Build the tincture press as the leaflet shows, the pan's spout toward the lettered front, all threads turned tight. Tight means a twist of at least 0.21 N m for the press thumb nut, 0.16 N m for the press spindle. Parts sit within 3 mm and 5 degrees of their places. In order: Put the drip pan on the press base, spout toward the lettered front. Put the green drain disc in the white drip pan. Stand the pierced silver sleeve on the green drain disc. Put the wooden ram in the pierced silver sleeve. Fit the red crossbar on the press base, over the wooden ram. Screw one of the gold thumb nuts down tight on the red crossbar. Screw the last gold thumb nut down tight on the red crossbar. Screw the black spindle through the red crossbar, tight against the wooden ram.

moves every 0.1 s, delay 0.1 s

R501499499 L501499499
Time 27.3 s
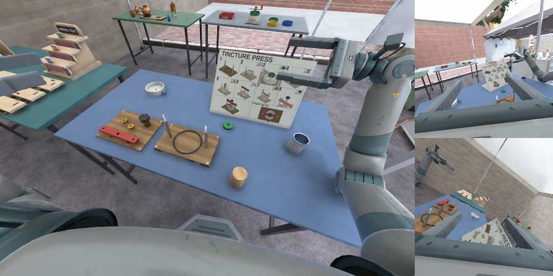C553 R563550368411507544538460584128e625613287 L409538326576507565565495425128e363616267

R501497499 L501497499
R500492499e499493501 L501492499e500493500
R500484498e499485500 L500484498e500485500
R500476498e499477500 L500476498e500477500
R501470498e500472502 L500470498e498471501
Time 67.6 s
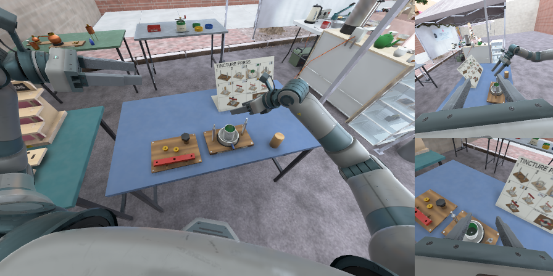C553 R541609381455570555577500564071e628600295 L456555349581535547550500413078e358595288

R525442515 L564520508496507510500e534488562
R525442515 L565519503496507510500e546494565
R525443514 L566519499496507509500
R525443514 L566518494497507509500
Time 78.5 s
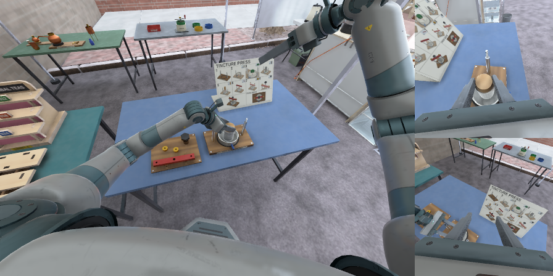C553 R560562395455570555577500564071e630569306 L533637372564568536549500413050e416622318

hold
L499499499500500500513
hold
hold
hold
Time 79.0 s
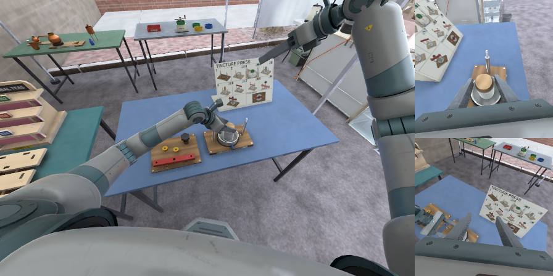C553 R560562395455570555577500564071e630569306 L533637372564568536549500413063e416622318

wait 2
L495494497
L489487493
L479477488
L471469483
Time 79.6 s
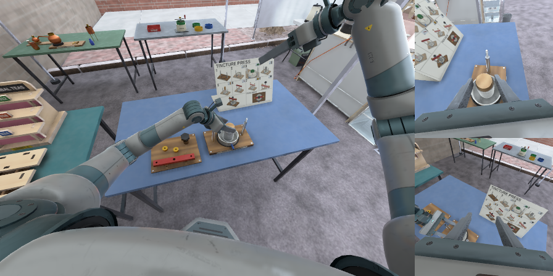C553 R560562395455570555577500564071e629569306 L530635371564568536549500413063e413621318

L461465478
L456465475500501500500
L450469472500502500500
L447474471499503501490
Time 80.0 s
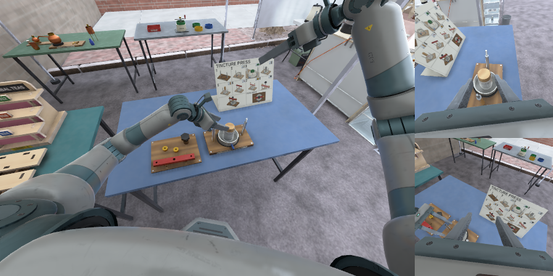C553 R560562395455570555577500564071e630569306 L517623363564568536549500413063e400615316

L444483470499505501500
L443492470499506501500
L442504470499507501500
L443513471499507502500
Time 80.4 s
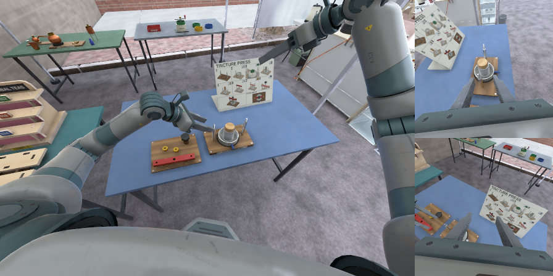C553 R560562395455570555577500564071e630569306 L498618353565569532544500410053e379607306

L445523472499508502500
L448529474499509502500
L450534476499509502500
L451537477499508502500e458463455
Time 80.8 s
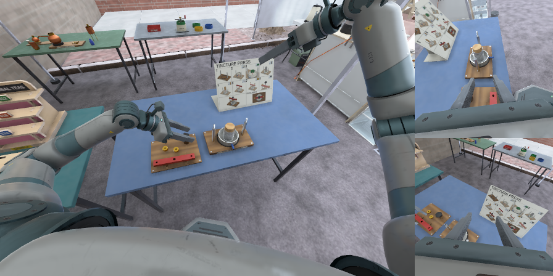C553 R560562395455570555577500564071e630569306 L479626344566571525535500406053e359598287

L452539477499508502500
L455540478499508502500
L462538481499507502500
L470535485500505502500
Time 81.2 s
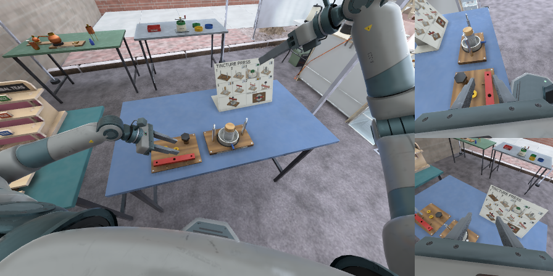C553 R560562395455570555577500564071e630569306 L463640336567572518526500403053e348585274

L480527490500503501500
L488520494500502501500
L495512496
L498507498
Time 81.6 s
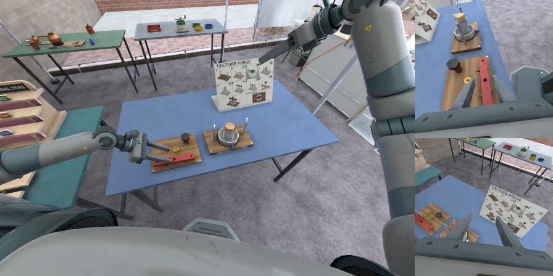C553 R560562395455570555577500564071e630569306 L456650333567573515522500402053e346582271

L500503498
L501501499
hold
hold
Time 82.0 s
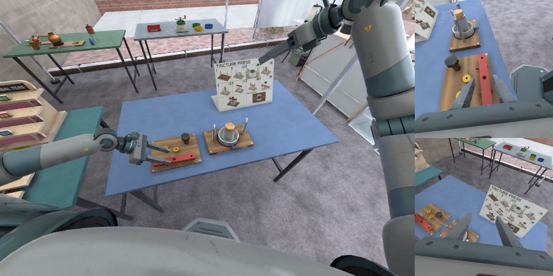C553 R560562395455570555577500564071e630569306 L455651333567573515521500402053e346583270

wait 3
L501499499
hold
hold
L505504499
L509509499
